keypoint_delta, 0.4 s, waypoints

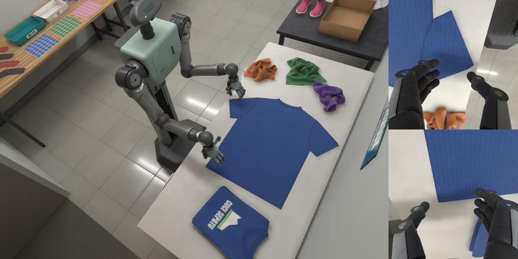R -78 1372 644, 9 100 -5, 83 -10 -56, 91, tips 0 -58 145, 23 51 146, 0 51 146, -23 51 146. L 93 1371 1111, 9 99 -6, -83 10 54, 55, tips 0 37 145, 23 -36 146, 0 -36 146, -23 -36 146. Base. Camera 2266, -12 84 53, 99 14 0

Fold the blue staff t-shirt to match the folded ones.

R501520496515496490472507518t500513500i500486500m500486500r500486500 L503521500489498508497503502t500501500i500500500m500500500r500500500 B500500500
